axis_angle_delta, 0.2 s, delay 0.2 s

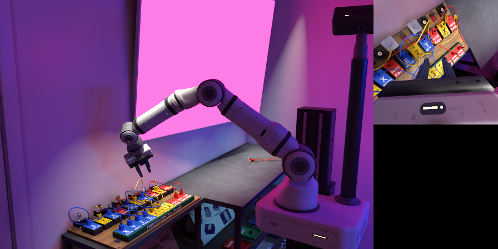R 186 -629 186, -48 -9 -87, -79 47 39, 31. Base. Camera 1260 349 654, -81 -56 -18, -57 82 0

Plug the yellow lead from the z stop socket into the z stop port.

position: -2.6 1.4 1.8; rotation: 0.48 -0.12 0.87 17.8
base: 0.0 0.0 0.0
